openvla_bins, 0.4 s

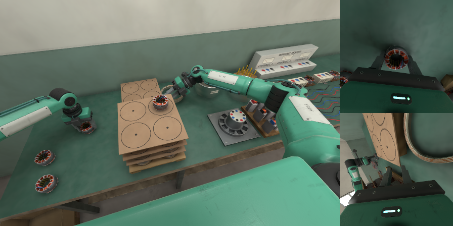R -15 -89 767, -79 54 29, 55 41 73, 28. L -429 76 709, 0 65 76, 96 -20 17, 63. Base. Head -16 50. Camera 613, 0 -64 -77

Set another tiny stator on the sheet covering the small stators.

128 128 128 128 128 128 65 129 117 115 128 128 128 123 128 128 128 128 128
